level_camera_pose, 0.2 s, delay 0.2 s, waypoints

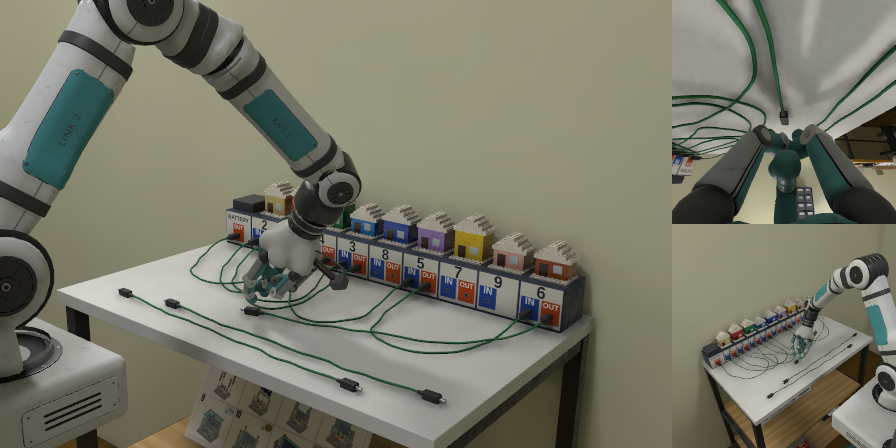R -115 464 1233, -47 85 25, -88 -43 -18, 22, tips 0 13 126, -14 8 107, 11 15 147, 16 -19 81, -17 -6 147. Base. Camera 504, 0 27 96, 100 -2 0
R471616558453585525412457482022t500500500i500500500m500500500r500500500l500500500 B500500500

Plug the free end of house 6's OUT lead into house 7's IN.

R470623559454585527411457484029t500514476i494499488r497502512l499500499
